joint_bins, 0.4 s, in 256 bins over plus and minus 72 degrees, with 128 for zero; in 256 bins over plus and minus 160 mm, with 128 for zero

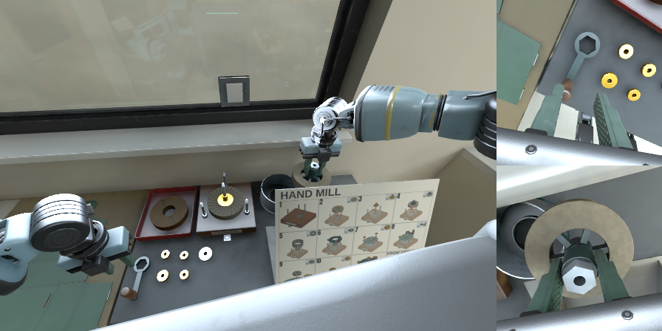R joints 109 46 -119 87 -82 70 -136, 505 -326 962, -2 -1 -100, -12 -99 1, 36. L joints 68 59 -75 128 70 -89 75, 330 253 931, 0 0 -100, 14 -99 0, 36. Torso joints 508. Base. Head -12 45. Camera 106 -18 1436, 69 -15 -71, -21 -98 0

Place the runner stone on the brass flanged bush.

132 110 134 129 133 134 146 44 128 128 128 127 128 128 128 84 129 128 128 128 128 128
